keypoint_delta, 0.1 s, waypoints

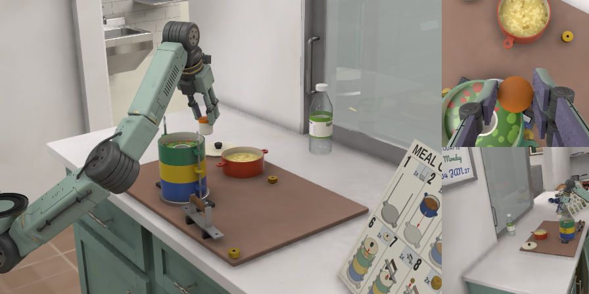R -59 546 1678, 19 92 35, 89 -1 -46, 35. Base. Camera 1819, -1 36 93, 100 3 0

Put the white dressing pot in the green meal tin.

R476500494504500496494501502 B500500500
